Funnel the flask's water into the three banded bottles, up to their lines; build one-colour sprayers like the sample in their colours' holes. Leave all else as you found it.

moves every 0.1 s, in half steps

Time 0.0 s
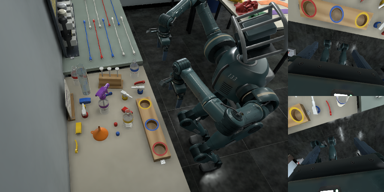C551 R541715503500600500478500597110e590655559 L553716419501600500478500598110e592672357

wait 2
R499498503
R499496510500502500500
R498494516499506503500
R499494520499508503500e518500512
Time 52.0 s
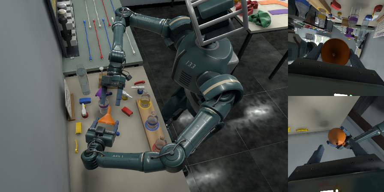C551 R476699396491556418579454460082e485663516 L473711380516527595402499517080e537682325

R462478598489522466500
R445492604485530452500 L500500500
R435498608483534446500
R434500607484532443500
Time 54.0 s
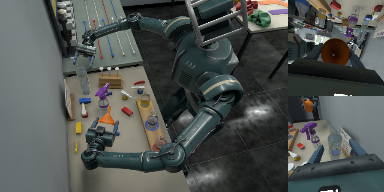C551 R425727480492524403402482504082e500687539 L473711380516527595402499517080e537681325

R502568499491508465500
R500536500495504482500
R500514500
hold
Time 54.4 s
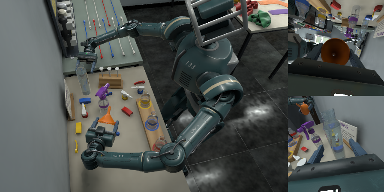C551 R425736480492521402400500508082e498693533 L473711380516527595402499517080e537681325

hold
hold
hold
R498504487
R498508472
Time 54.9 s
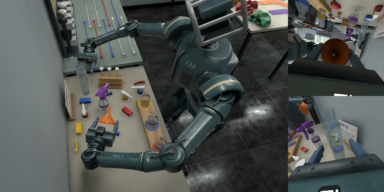C551 R425737478492521403400499508082e498693533 L474711380516527595402499517080e537681325

R498514458
R498516453
R498516453
R498514461
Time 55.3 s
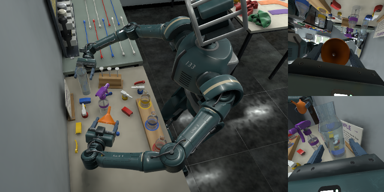C551 R425740470492521402400499508082e497695530 L473711380516527595402499517080e537681325

R497510473502502499500
R498506482
R500504493500500500500
hold
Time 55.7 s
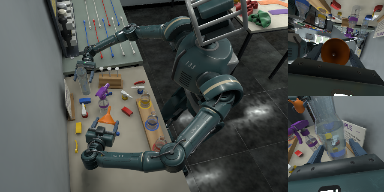C551 R425742465492521403400500508082e496696528 L473711380516527595402499517080e537681325

R498500501
hold
hold
R500500500500500500468
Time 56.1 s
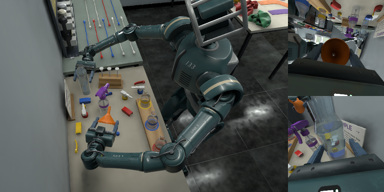C551 R424741465492521403400500508082e496696528 L473711380516527595402499517080e537681325

hold
hold
hold
hold
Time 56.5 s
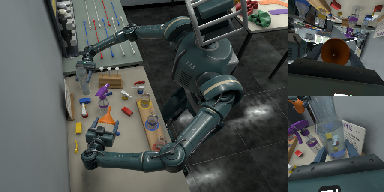C551 R424741465492521403400500508055e496696528 L474711380516527595402499517080e537681325

hold
hold
R500500500500500500493
R500500500500500500504
